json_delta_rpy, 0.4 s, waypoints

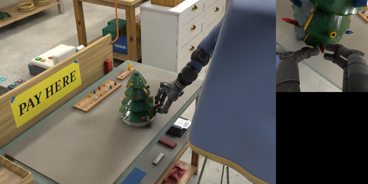R 534 -324 74, 55 15 -82, 52 -83 20, 13, tips 0 -19 159, 15 17 160, -15 16 159. Base. Camera -152 899 1070, 46 -70 -54, -85 -53 -3

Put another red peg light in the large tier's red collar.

{"arm": {"position": {"x": -11.3, "y": -10.0, "z": 15.3}, "rotation": {"roll": -0.2, "pitch": 0.1, "yaw": 0.3}, "thumb": {"thumb_x": 0.0, "thumb_y": 0.2, "thumb_z": 0.0}, "index": {"index_x": 0.0, "index_y": -0.2, "index_z": -0.2}, "middle": {"middle_x": 0.0, "middle_y": 1.5, "middle_z": 1.0}}}
